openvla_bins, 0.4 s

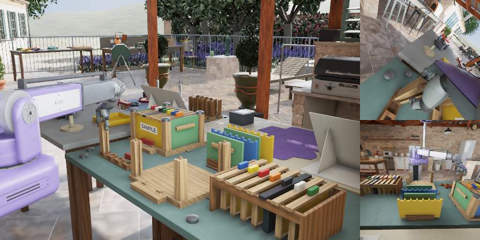R -371 28 1745, 0 97 25, -65 -19 74, 51, tips 15 15 123, 21 80 123, 4 81 123, -12 81 120, -28 82 106. Base. Camera 1398, 0 -97 -25

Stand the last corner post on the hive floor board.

128 128 128 128 128 128 25 129 152 127 128 115 128 128 118 129 128 128 128 128 128 128 128 128 128
